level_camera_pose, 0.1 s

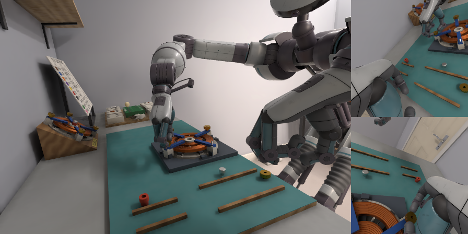R -52 244 601, -1 100 1, -21 1 -98, 13, tips 25 35 132, 26 80 135, 9 56 79. L 187 187 316, 0 100 0, 98 0 -20, 17, tips 24 -32 133, 26 -84 135, 9 -54 93. Base. Camera 313, -2 25 97, 100 9 0
R487561400499600501479501402013t500500500i500500500m500500500 L547547329500600500598500480017t500500500i500500500m500500500 B500500500

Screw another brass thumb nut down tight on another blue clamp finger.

R487561400500600501504501400012i500500501m500499500 Lm500500499
